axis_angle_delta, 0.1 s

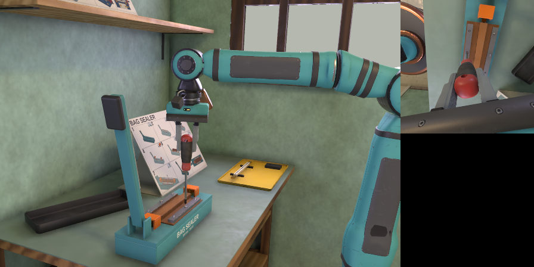R 467 239 1053, 0 0 -100, 82 58 1, 31. Camera -184 1004 1305, 61 -77 -21, -78 -63 3

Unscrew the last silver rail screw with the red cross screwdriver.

position: 0.2 0.0 -0.6; rotation: 0.00 0.01 -1.00 20.5; gripper: 2.2
